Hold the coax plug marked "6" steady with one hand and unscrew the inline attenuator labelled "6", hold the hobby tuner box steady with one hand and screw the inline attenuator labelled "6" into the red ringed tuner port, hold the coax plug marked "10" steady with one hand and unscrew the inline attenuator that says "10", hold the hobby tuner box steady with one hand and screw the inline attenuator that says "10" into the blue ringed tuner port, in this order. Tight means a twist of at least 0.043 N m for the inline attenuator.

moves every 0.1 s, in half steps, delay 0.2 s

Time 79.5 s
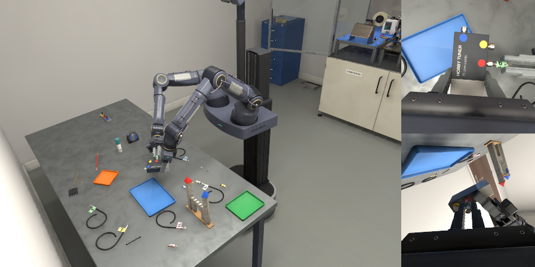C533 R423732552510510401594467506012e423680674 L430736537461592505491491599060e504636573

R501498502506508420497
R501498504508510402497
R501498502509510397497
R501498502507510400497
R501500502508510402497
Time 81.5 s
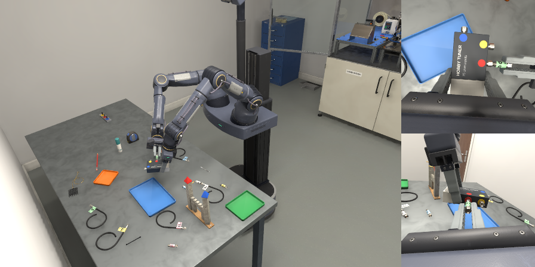C533 R423732552510510401403479488012e423681674 L430737537461592505491491599060e504636573

R501498502509510397500
R501498502509510397500
R501498502509510399500
R501498502509510399497
R501498502509510399500
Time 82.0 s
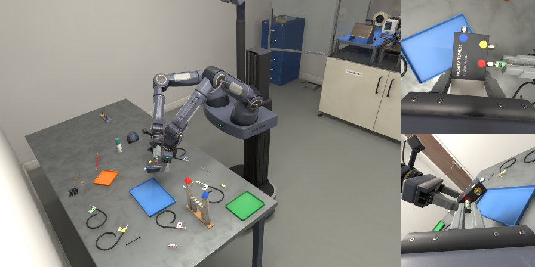C533 R423732552510510401427568500012e423681674 L430737537461592505491491599060e504636573

R501500502509510410500
R501500502507508423500
R503500503507508430500
R503498503507508430500
R501498502505508430500
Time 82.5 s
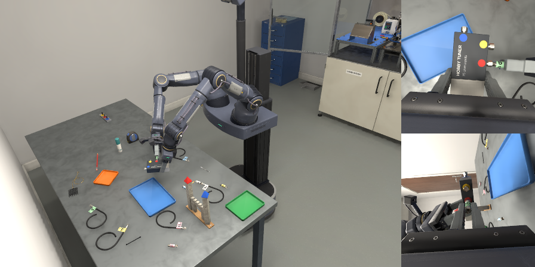C533 R423733552510510401503599510012e423681674 L430737537461592505491491599060e504636573

R501498502504506433500
R501498502505504447500
R501498502503504467500
R503498501500500500500
hold
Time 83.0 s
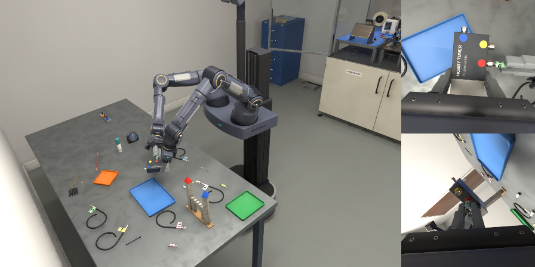C533 R423733552510510401559579514012e423681674 L430737537462592505491491599060e504636573

L501498502500500500500
hold
hold
R503498503499500496500
R503498503502502474500
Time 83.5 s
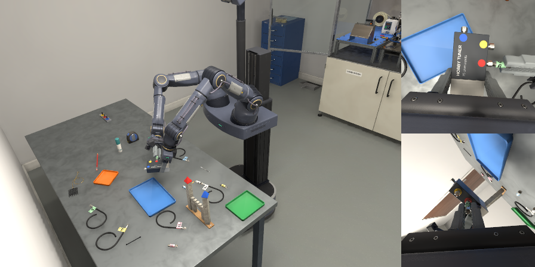C533 R423733552510510401560579514012e423681674 L430737537461592505491491599060e504636572

R503498501506504449500
R501496502506506439500
R501498502504506439512
R501498502503504461500
hold
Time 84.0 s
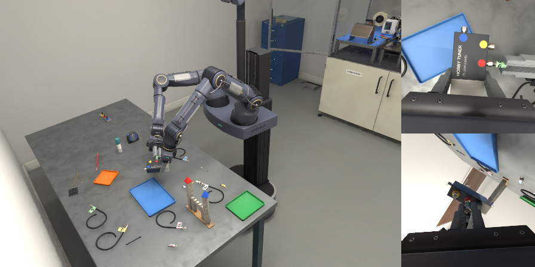C533 R423733552510510401581557514012e423681674 L430737537462592505491491599060e503636573

hold
R503498503500500500500
hold
hold
hold
R502498506
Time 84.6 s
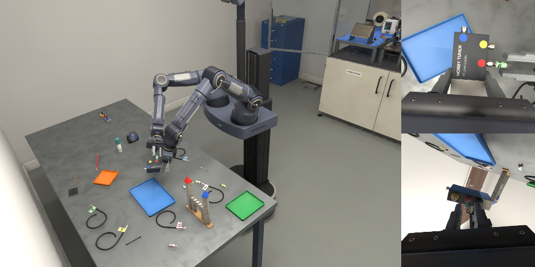C533 R423733552510510401590542513024e423681674 L430737537462592505491491599060e504636573

R500498513
R499496528
R497494546 L505498509498498501500
R495490570 L516512539497492497500
R494490587499500503500 L525526572494486496500
R493490596 L531532589492484494500
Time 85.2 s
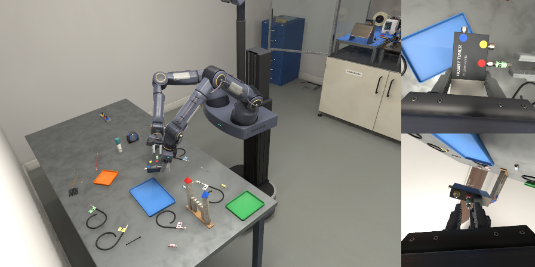C533 R422732559510510401590542513024e421679679 L431737538462592504489491599060e504636573

R492488598499498503500 L533536588492484494500
R493488596499498504500 L529548577494484494500
R492490594 L524564562494484494500
R494490591 L514568535497490497500
R494490593501500502500 L507564514
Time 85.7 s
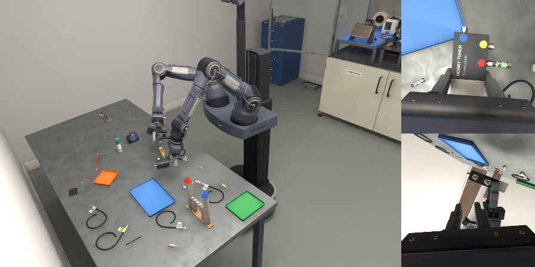C533 R419729585510509401589544513024e419672699 L438749560467594492474499597060e499630588

R495490595499500504500 L505554502
R495490595 L503538501
R492488594499498503500 L501524502
R492490587 L502516499
R496494556 L503510501
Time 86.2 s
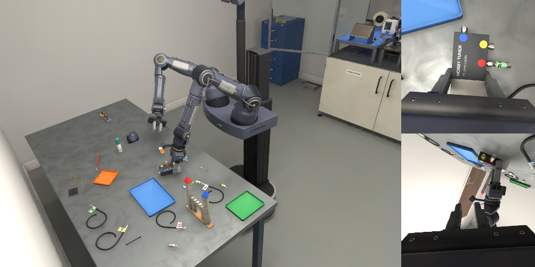C533 R417727610509509401588546513024e422663717 L439764563468594491472500596060e491639587

L502504499498500501516
hold
hold
L503498501
hold
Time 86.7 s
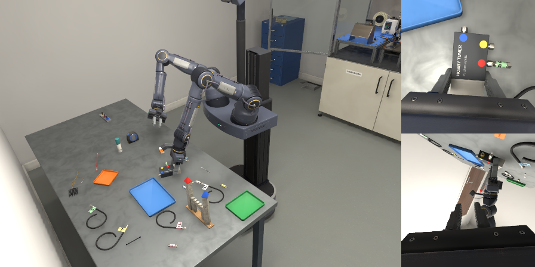C533 R416726620510509401588547513024e425659724 L439766563468594490472501596067e490641586

hold
R503498501
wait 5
R503498497501500502500 L503498497
hold
hold
hold
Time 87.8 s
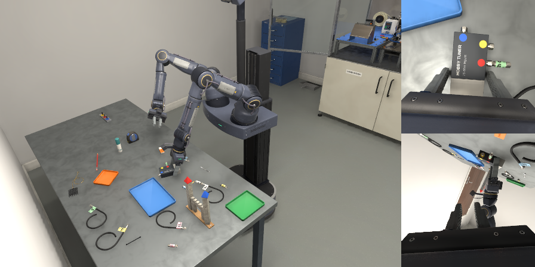C533 R416726620510509401587547513024e425658724 L439766563468594490472501596076e490641586

R519500470500488511500 L504486501
R535502441499476522500 L507470502
R541502429498472526500 L511450500
R541502430499472528500 L515432501500502500476
R542502432497472527500 L524420496498514494500
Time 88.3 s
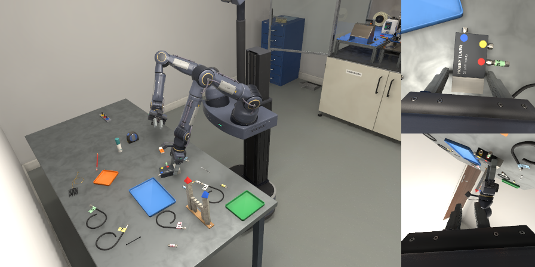C533 R419726614518510402582554520024e423660718 L439763563468594490472501596076e491639587

R540502433496472525500 L533418486498526488500e548450509
R541502430494472525500 L543422472497534486500
R542502432494472525500 L554436460495536487500
R540504433491472524500 L563454450496536489500
R540502433491472524500 L571470443498536488500
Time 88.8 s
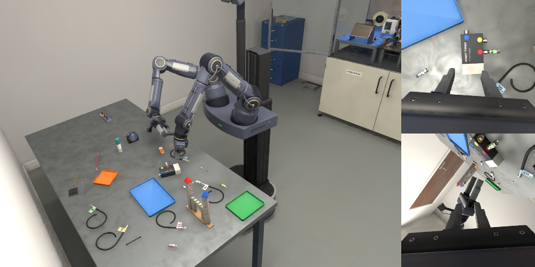C533 R430727595540514409558572537024e421663700 L446743560473596494488503599052e503625590

R540502433491472522500 L574490440500536487500
R540500433488470521500 L574506440500536487500
R540504433486470522500 L571526443500536489500
R539502436486472520500 L567540449501534491500
R540502437485472518500 L561554456501536491500
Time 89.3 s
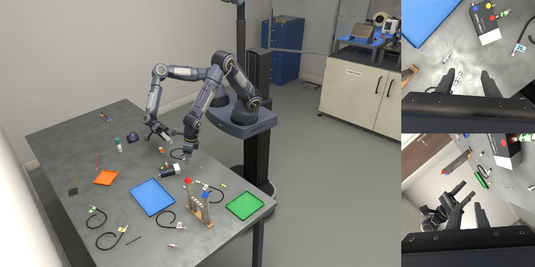C533 R440728579558517420533585542024e423668679 L463737547481598499519505598052e516622580

R537502436483470519500 L552560461501536491500
R537502436483470517500 L538550474502528493500
R535500441484474514500 L523530486501518496500
R524500466489484510500 L511512494499510498500
hold
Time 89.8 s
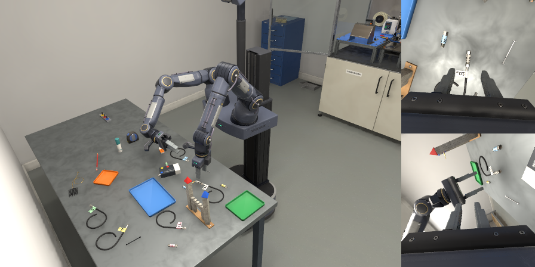C533 R450729560576518437506594534024e432679657 L479750534491599505550500587052e518630566

hold
hold
hold
hold
L499498504
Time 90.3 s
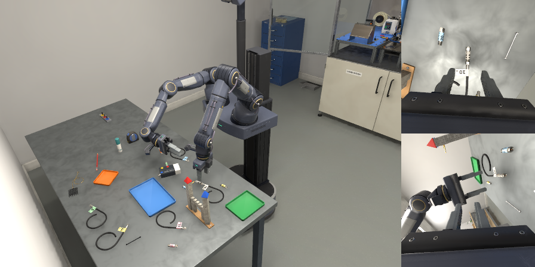C533 R454730554580519444497596529024e436683651 L481753533492600506555500583052e518632565

R499496504
hold
hold
hold
L498516505500498500469
L496536506500494500500
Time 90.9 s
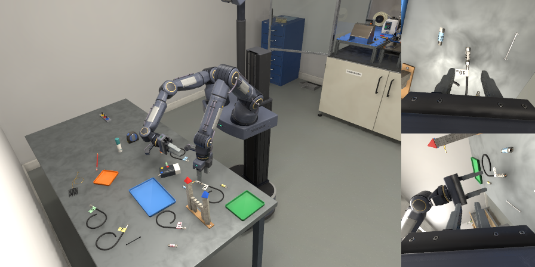C533 R454730554580519444497596529024e436683651 L481753533492600506555500583052e518632565

L495544504498492501500
L495542504498494501500
R501498504 L497536503
L497530503500498500500
L497522503
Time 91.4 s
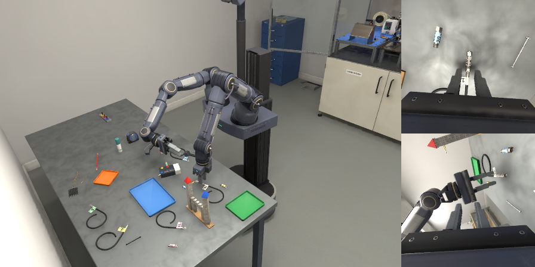C533 R454730554580519444497596529024e436683651 L479762534492600505551500586024e513637563

L499514504
L501508504
hold
hold
L501500502500500500479
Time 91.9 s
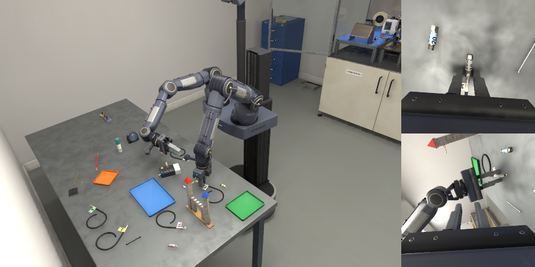C533 R454730554580519444497596529024e436683651 L479767534492600505551500586021e511641561

hold
hold
hold
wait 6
L501488502
L501470502
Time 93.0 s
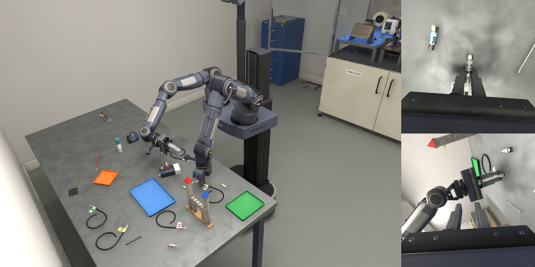C533 R454730554580519444497596529024e436683651 L479767534492600505551500586011e511641561

L501446502
L499430504
L497420510504504505500e541456515
L491416516508508512500
L486416522511510513500
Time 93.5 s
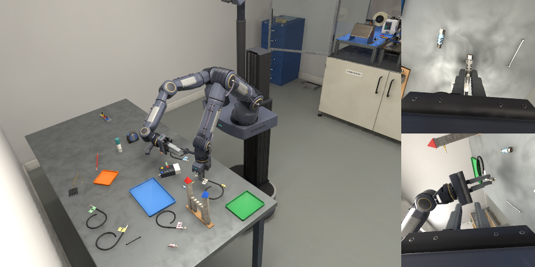C533 R454730554580519444497596529024e436683651 L479756534491599505551500586011e514635565

R506500500 L480422528511508513500
R529508481 L483446525508506510500
R553514464 L491466516507506508500
R546512469 L496486508
R528506484
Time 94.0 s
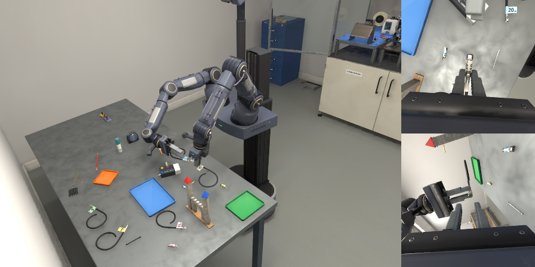C533 R458731551581519444497596528024e437684650 L475737539481597514557499582011e527625568

R509500497
hold
hold
R501498502
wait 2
R515500495
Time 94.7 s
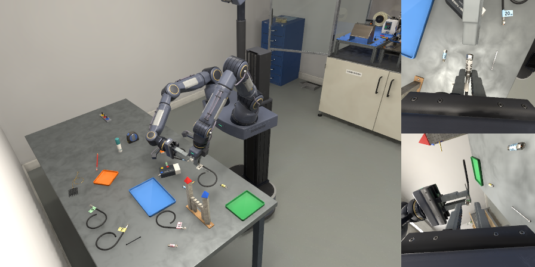C533 R463732548580519444497596529024e440685646 L474736540480597516558499581011e528624568

R526502484
R531504481
R524504485
R520502491
R513500495
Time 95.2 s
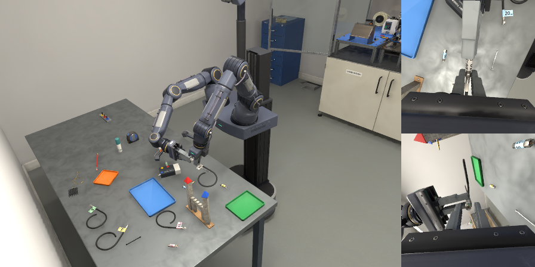C533 R468733544580519444497596529024e442686644 L474736540480597516558499582011e528624568

R506500498
hold
hold
R501498504501502502476
hold
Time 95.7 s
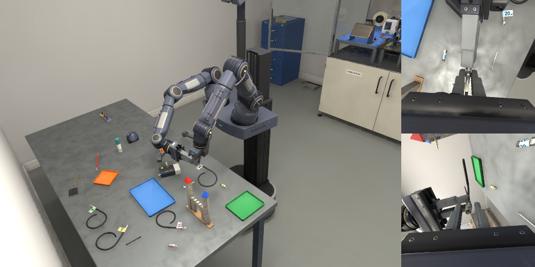C533 R470734542580519444497596529024e444687642 L474736540480597516558499581011e528624568

R501498504500500500500
hold
hold
hold
hold
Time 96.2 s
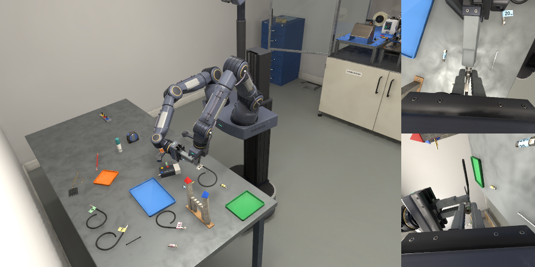C533 R470734543580520443497596529011e443686643 L474736540480597516558499582011e528624568

hold
R501498504464490525500
R501498504429482552500
R501498502414480562500
R501496502414478562500
R501498504412478563500
R501498504414478562500
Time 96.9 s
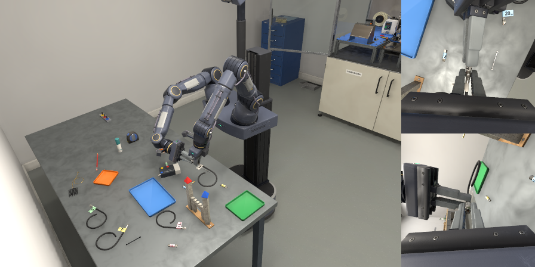C533 R470734543580520444462590478011e442687644 L474736540480597516558499582011e528624568

R501498504412478563500
R501496502414478562500
R501498502414478562500
R501498504414478562500e493518511
R501498504412480563500
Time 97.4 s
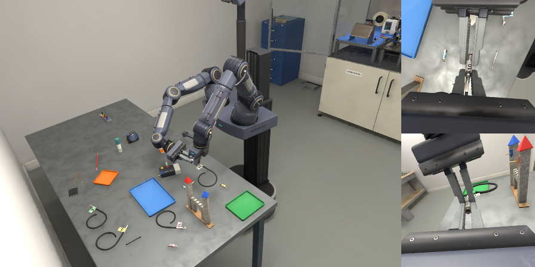C533 R470734543580520444441515421010e441690645 L474736540480597516558499582011e528624568

R501498504414478562500
R501498502414478562500
R501498502414478562500
R501496504414480562500
R501498504414480562500
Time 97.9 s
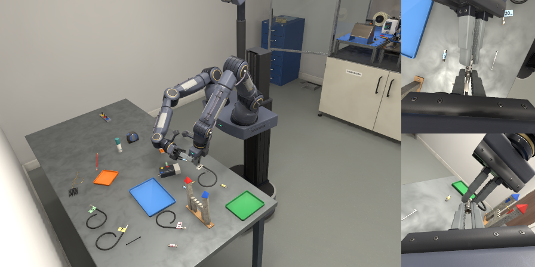C533 R470734543580520444475426438010e439694647 L474736540480597516558499581011e528624568

R501498504412478563500
R501498502414478562500
R501498502414480562500
R501498504414480562500
R501498504414480562500
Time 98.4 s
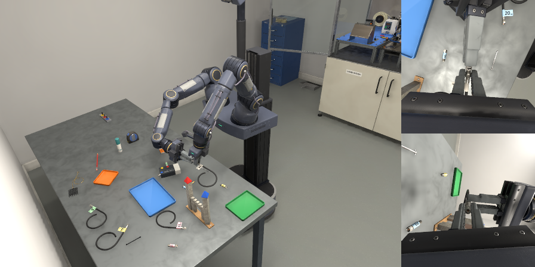C533 R470734543580520443533407513010e438697649 L474736540480597516558499581011e528624568

R501498504414478564500
R501498502412478564500
R501498502412478563500
R501498504414480562500e499522504
R501498504414480562500
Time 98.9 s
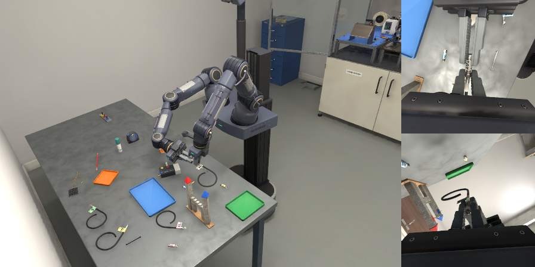C533 R470734543580520443560475576010e438701650 L474736540480597516558499582011e528624568

R501498504414478562500
R501498502419480558510
R501498502447488537508
hold
hold
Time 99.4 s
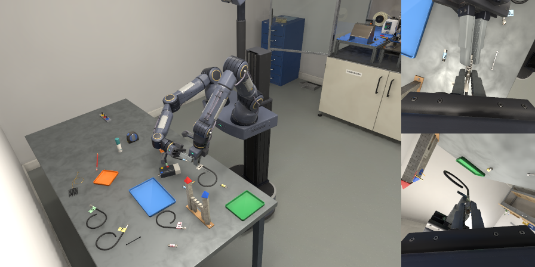C533 R470734543580519443534563570013e438706651 L474736539480597516558499582011e528624568

hold
R501498504500500500500
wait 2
R501498504537508472500
R501498504573518447500
R501496502586522438500
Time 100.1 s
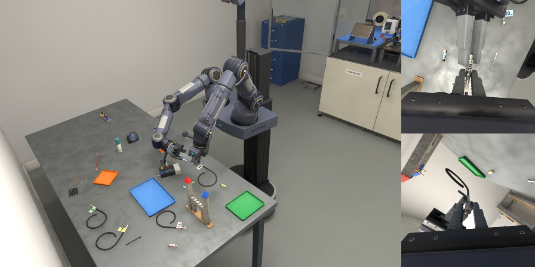C533 R470734543580519443534563569018e438706652 L474736540480597516558499582011e528624568

R501496502588522436500
R501498502590522435500e503492497
R501498504586520436500
R501498504586520436500
R501496502588522436500
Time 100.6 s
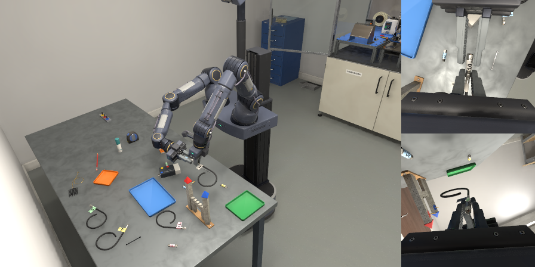C533 R470734543580519443560470574018e437702651 L474736540480597516558499582011e528624568

R501498504588522436500
R501498504588520436500
R501498504588520436500
R501498502588522436500
R501498504588522436500
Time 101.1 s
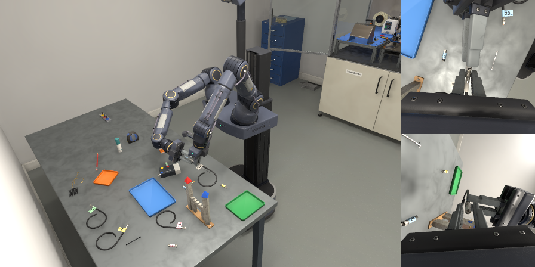C533 R470734543580519443528404507018e438698649 L474736540480597516558499581011e528624568

R501498504588520437500
R501498504590520435500
R501498502588522436500
R501498502588522436500
R501498504586522438500
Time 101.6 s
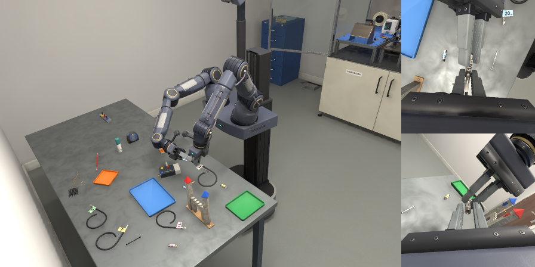C533 R470734543580519443468434432018e439694647 L474736540480597516558499581011e528624568

R501498504588522437500
R501498504588522436500
R501498502588522436500
R501498502586522436500
R501496504588522436500
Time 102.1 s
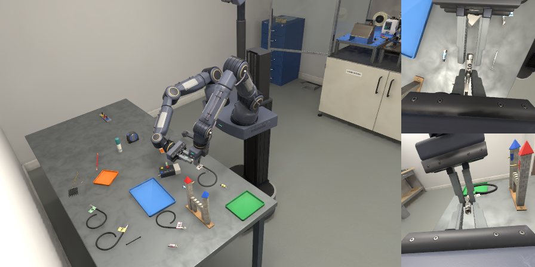C533 R470734543580519443440528425018e440690646 L474736540480597516558499582011e528624568

R501498504588522436500
R501498502586520438500
R501498502581520440500
R503498503553514463500
R501498504519504487500
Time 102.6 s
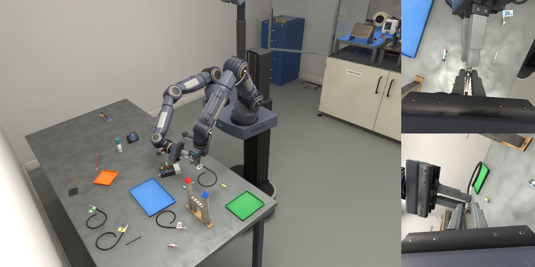C533 R470734543580519443470595491018e442687644 L474736540480597516558499582011e528624568

hold
R501498504498500501481
hold
R501498504500500500500
hold
